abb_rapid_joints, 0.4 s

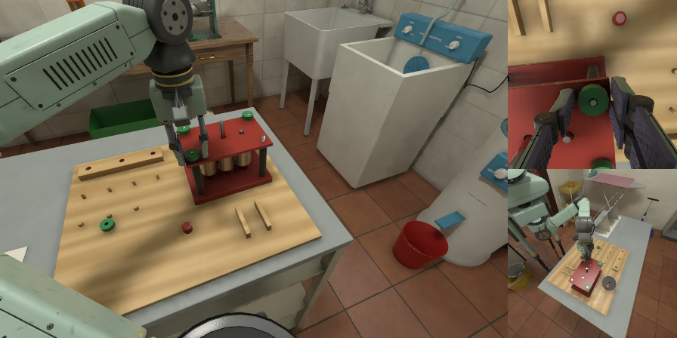R joints -68 113 69 109 61 101 126, 634 50 168, 0 0 -100, -10 99 0, 36. Torso joints 580. Base. Head -10 45. Camera 236 -14 493, 70 -12 -70, -17 -99 0
MoveAbsJ [-68.1,113.0,68.9,109.2,60.7,100.7,125.9], vmax, fine, tool0;
g_MoveTo 35.9;
Set_torso [580.2];
Set_base [0.0,0.0,0.0];
Set_head [-9.6,44.7];

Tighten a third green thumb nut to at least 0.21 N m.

MoveAbsJ [-69.2,115.1,70.1,109.2,59.3,98.7,76.9], vmax, fine, tool0;
Set_base [-0.1,0.1,0.0];
